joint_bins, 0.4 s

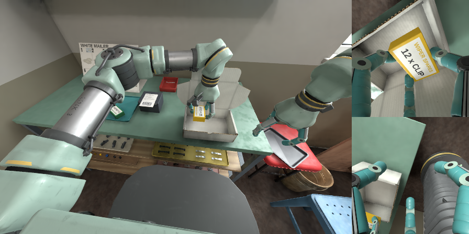R joints 112 64 -95 128 -118 113 41, 397 -301 148, 14 0 -99, -96 26 -13, 89, tips 0 -52 147, 45 26 146, -45 26 147. L joints 101 2 -91 80 -118 111 132, 501 -66 122, 4 0 -100, 0 100 0, 56, tips 0 44 147, 27 -17 145, -26 -18 145. Torso joints 254. Base. Head 7 46. Camera 106 7 490, 69 8 -72, 12 -99 0

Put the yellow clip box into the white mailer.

128 127 128 128 128 128 128 160 128 128 128 128 128 128 128 128 128 123 86 123 83 121 118 129 73 128 128 128 128 128 128 128 128 128 128 128 128 128 128 128
